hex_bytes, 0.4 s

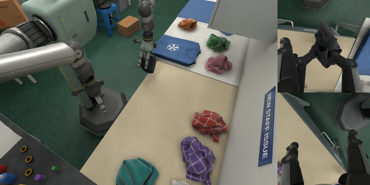R -239 647 424, 2 100 -2, -51 2 86, 126, tips 0 -76 145, 23 71 150, 0 74 146, -23 74 147. L 31 658 750, 0 100 1, 45 0 89, 2, tips 0 14 143, 23 -87 142, 0 -6 142, -23 -78 145. Base. Camera 1592, -4 81 59, 100 4 0

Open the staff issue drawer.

8048008008008008000008008008008007FF8008008008008008008008027FD7FE800800800FFF8008008008008008008008008008008008007508047FF
